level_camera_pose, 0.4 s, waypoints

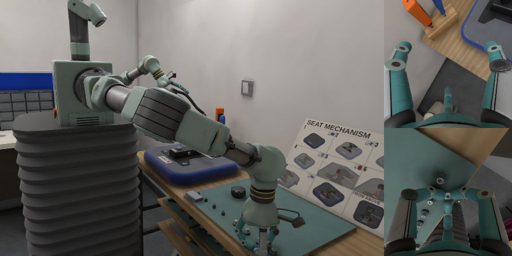R 180 468 604, 0 100 0, -88 0 -47, 12, tips 0 -14 132, 12 7 133, -12 7 132. L -83 213 1501, 59 81 -3, -4 -1 -100, 142, tips 0 82 147, 71 -41 147, -71 -41 147. Base. Camera 479, 1 24 97, 100 -3 0
R545617401500600500412500453012t500500500i500500500m500500500 L479553625559581497496499400142t500500500i500500500m500500500 B500500500

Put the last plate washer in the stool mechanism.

R546593432539592500431530434000t500504497i495497497m505497496
